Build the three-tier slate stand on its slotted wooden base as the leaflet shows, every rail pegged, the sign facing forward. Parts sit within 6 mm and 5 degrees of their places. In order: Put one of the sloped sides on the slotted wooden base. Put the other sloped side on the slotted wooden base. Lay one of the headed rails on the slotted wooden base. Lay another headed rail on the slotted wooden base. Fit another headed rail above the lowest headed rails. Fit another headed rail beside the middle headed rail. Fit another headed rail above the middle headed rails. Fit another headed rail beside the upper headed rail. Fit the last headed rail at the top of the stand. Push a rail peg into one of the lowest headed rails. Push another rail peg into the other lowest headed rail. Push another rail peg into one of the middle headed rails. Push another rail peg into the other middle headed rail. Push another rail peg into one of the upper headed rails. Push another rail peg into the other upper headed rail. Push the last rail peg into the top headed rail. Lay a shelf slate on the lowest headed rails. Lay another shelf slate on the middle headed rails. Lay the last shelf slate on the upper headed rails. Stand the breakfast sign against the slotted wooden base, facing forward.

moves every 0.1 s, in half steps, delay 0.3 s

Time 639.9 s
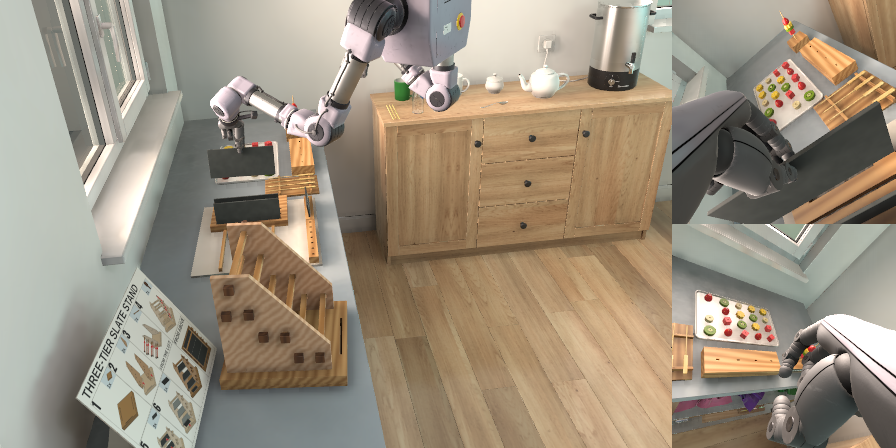C530 R508678819495600505416493553010t515529608i522563610m505544574r489540566l473538559e580678761 L411706735499600500508500400000t514459624i521445626m505445625r488458556l472461551e483670679

B471508489
B464511486
B458513482
B451515479
B446516477
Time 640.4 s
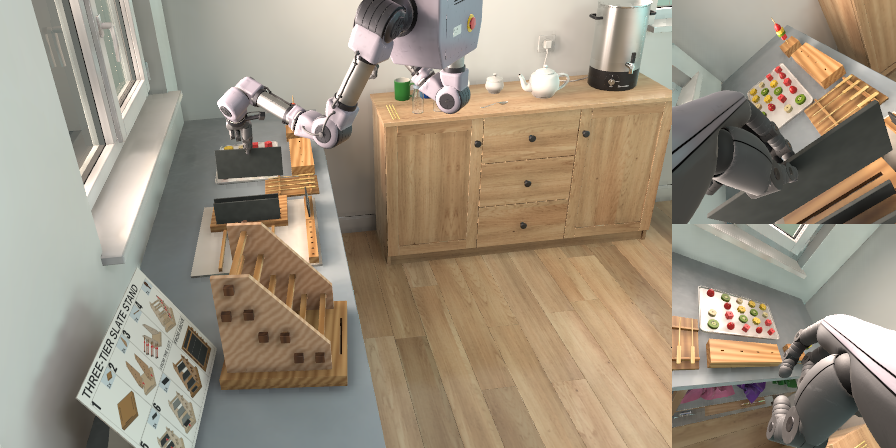C530 R519678813495600505417493555010t515529608i522563610m505544574r489540566l473538559e587678754 L419706731499600500505500400000t515459624i521445626m505445625r488457555l472460550e488670675

B441517476
B438518475
B435520473
B433521472
B432521471
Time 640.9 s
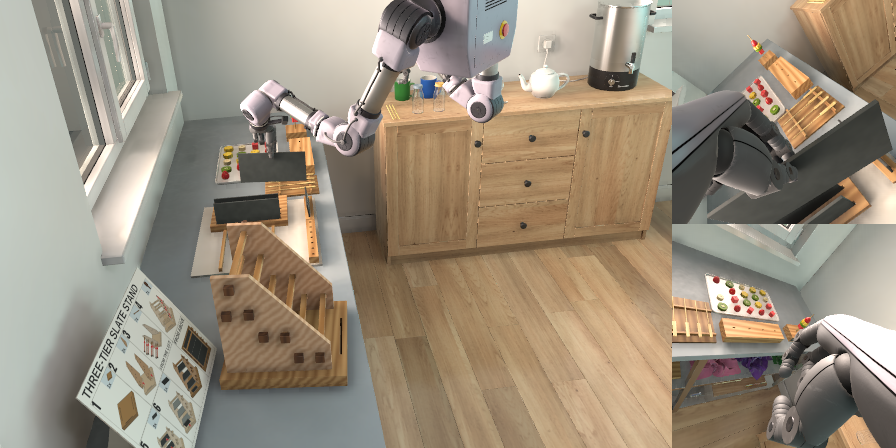C530 R546678793495600506422493562010t515529608i522563610m505544574r489540566l473538559e608678730 L440706720499600500497500400000t515459624i521445626m505445625r488457555l472460550e504670659

B430521471
B430521471
B430521471
B433521472
B436520474
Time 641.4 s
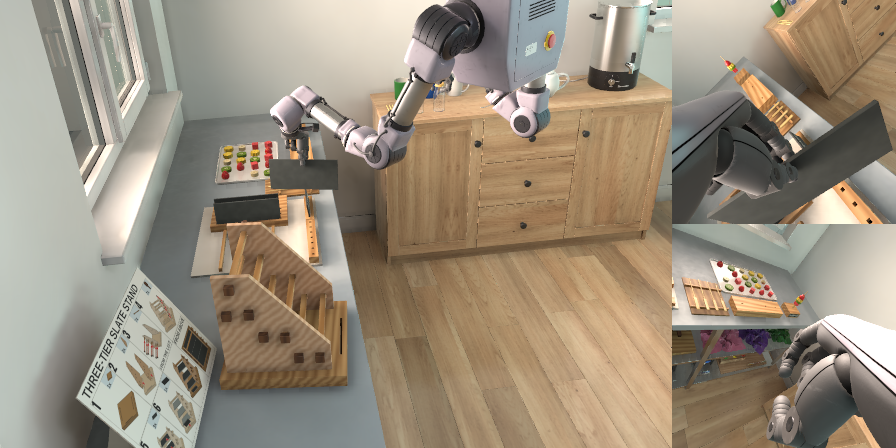C530 R580678765496600506429493570010t515529608i522563610m505544574r489540566l473538559e634678696 L466706703499600500487500401000t515459624i521445626m505445625r488457555l472460550e523670636

B439518475
B444517476
B447516477
B453514480
B459512484
